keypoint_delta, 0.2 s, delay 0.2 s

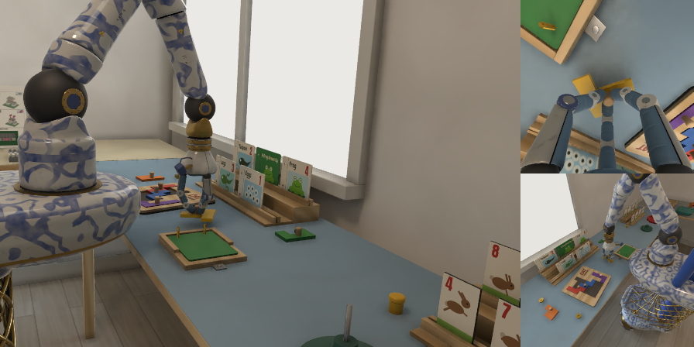R -137 342 1153, 1 100 0, -63 1 78, 8, tips 0 -11 146, 11 7 146, -10 6 146. Base. Camera 1127, 1 21 98, 100 -6 0

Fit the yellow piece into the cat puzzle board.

R467454584490500503509500495t500510494i485491491m514492491 B500500500
